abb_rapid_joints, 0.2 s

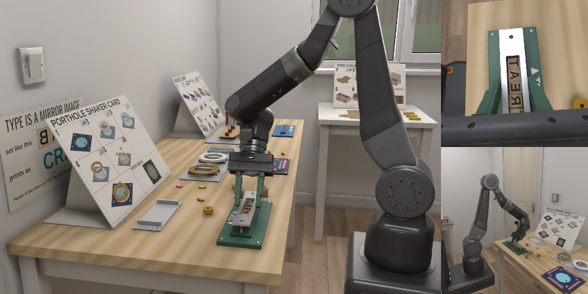R joints 5 25 102 38 65 -121, 410 42 56, -6 57 -82, 100 10 0, 39. Torso joints 301. Base. Camera 179 961 452, 30 -92 -26, -95 -31 -1
MoveAbsJ [5.3,25.2,102.5,38.1,65.3,-121.2], vmax, fine, tool0;
g_MoveTo 39.1;
Set_torso [301.1];
Set_base [0.0,0.0,0.0];

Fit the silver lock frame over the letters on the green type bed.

MoveAbsJ [5.3,25.8,102.7,38.3,64.6,-121.7], vmax, fine, tool0;
g_MoveTo 30.4;
Set_base [0.1,0.0,0.0];
